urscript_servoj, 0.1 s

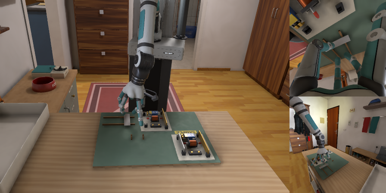R joints -7 38 111 -27 33 97, 575 8 70, 5 -25 -97, 39 -89 25, 38, tips 0 -27 146, 113 -37 129, 16 22 147, -16 22 147, -110 -35 132. Torso joints 700. Base. Camera 1459 221 618, -88 -14 -46, -18 98 4
servoj([-0.1146, 0.6629, 1.9287, -0.4765, 0.5674, 1.6889])
rq_move(194)
set_thumb([0.000, -0.027, 0.146])
set_index([0.113, -0.037, 0.129])
set_middle([0.016, 0.022, 0.147])
set_ring([-0.016, 0.022, 0.147])
set_little([-0.110, -0.035, 0.132])
set_torso([0.700])
set_base([0.000, 0.000, 0.0000])

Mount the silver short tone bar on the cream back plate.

servoj([-0.1047, 0.6646, 1.9376, -0.4725, 0.5385, 1.7662])
set_middle([0.016, 0.021, 0.146])
set_ring([-0.015, 0.021, 0.146])
set_little([-0.112, -0.036, 0.129])
set_base([0.000, 0.000, 0.0001])
